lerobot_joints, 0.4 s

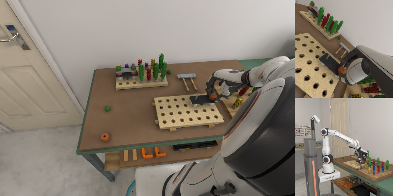R joints 48 -8 125 30 58 -100, 446 -234 107, 5 0 -100, 98 18 5, 27, tips 21 41 177, 34 89 178, 9 90 178, -15 61 79, -31 59 72. Torso joints 326. Base. Camera 17 148 629, 65 -6 -76, -10 -100 0
{"j1.pos": 48.4, "j2.pos": -8.4, "j3.pos": 125.2, "j4.pos": 29.9, "j5.pos": 57.6, "j6.pos": -100.5, "grip.pos": 20, "thumb_x.pos": 21.4, "thumb_y.pos": 41.3, "thumb_z.pos": 177.0, "index_x.pos": 34.1, "index_y.pos": 89.4, "index_z.pos": 178.1, "middle_x.pos": 8.9, "middle_y.pos": 90.1, "middle_z.pos": 178.5, "ring_x.pos": -14.8, "ring_y.pos": 61.2, "ring_z.pos": 79.3, "little_x.pos": -31.4, "little_y.pos": 59.3, "little_z.pos": 71.8, "t1.pos": 325.9, "forward.pos": 0.0, "left.pos": 0.0, "turn_left.pos": 0.0}

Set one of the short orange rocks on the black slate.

{"j1.pos": 48.3, "j2.pos": -8.4, "j3.pos": 125.1, "j4.pos": 29.7, "j5.pos": 57.7, "j6.pos": -100.3, "grip.pos": 25, "thumb_x.pos": 21.3, "thumb_y.pos": 38.0, "thumb_z.pos": 177.2, "index_x.pos": 34.2, "index_y.pos": 92.9, "index_z.pos": 178.2, "middle_x.pos": 8.7, "middle_y.pos": 94.5, "middle_z.pos": 178.6, "ring_x.pos": -15.1, "ring_y.pos": 61.6, "ring_z.pos": 79.0, "little_x.pos": -30.7, "little_y.pos": 59.3, "little_z.pos": 71.7, "t1.pos": 325.9, "forward.pos": 0.0, "left.pos": -0.2, "turn_left.pos": 0.0}
